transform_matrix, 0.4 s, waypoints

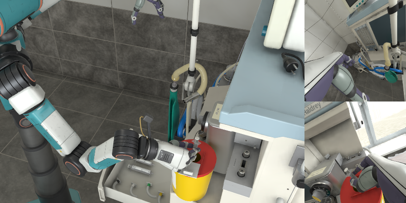R 476 -571 431, 81 34 -47, 39 -92 0, 0, tips 14 37 122, 16 63 122, 7 33 72, -8 29 66, -17 31 57. L 534 -73 607, 0 0 -100, -100 0 0, 93, tips 15 10 122, 21 -103 119, 4 -105 123, -13 -106 119, -28 -101 98. Camera 106 -1135 1225, 28 68 -67, 92 -39 0
right matrix: 0.432 0.389 0.814 0.476 0.186 -0.921 0.342 -0.571 0.883 0.004 -0.470 0.431; gripper: 0.000; thumb: 0.014 0.037 0.122; index: 0.016 0.063 0.122; middle: 0.007 0.033 0.072; ring: -0.008 0.029 0.066; little: -0.017 0.031 0.057
left matrix: 0.000 -1.000 -0.001 0.534 -1.000 0.000 0.000 -0.073 0.000 0.001 -1.000 0.607; gripper: 0.093; thumb: 0.015 0.010 0.122; index: 0.021 -0.103 0.119; middle: 0.004 -0.105 0.123; ring: -0.013 -0.106 0.119; little: -0.028 -0.101 0.098

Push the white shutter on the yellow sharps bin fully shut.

right gripper: 0.011; thumb: 0.014 0.025 0.121; index: 0.015 0.073 0.123; middle: 0.007 0.035 0.078; ring: -0.009 0.030 0.073; little: -0.017 0.030 0.064
